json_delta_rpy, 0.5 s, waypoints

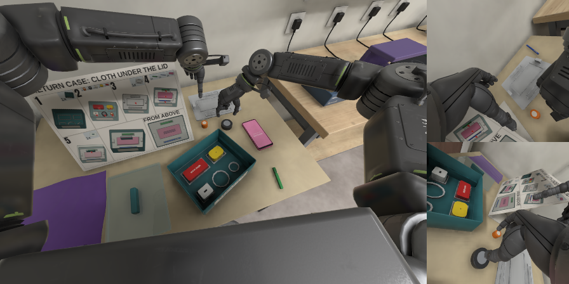R 514 -108 928, -1 1 -100, -5 100 2, 32, tips 13 9 104, 12 70 106, 6 36 62, -9 34 55, -19 34 49. L 571 -16 1020, 0 0 -100, -100 0 0, 81, tips 13 10 103, 18 -89 104, 3 -90 105, -11 -90 102, -24 -88 86. Base. Camera 124 -10 1348, 54 -7 -84, -12 -99 0

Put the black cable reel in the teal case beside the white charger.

{"right": {"position": {"x": 27.6, "y": -11.2, "z": -42.6}, "rotation": {"roll": -0.7, "pitch": -0.5, "yaw": -3.4}, "grip": 0.39, "thumb": {"thumb_x": 0.1, "thumb_y": 0.1, "thumb_z": 0.0}, "middle": {"middle_x": 0.0, "middle_y": 0.0, "middle_z": 0.1}, "ring": {"ring_x": 0.0, "ring_y": -0.1, "ring_z": 0.0}, "little": {"little_x": 0.4, "little_y": 0.1, "little_z": -0.5}}, "left": {"position": {"x": 0.1, "y": 0.2, "z": 0.0}}}
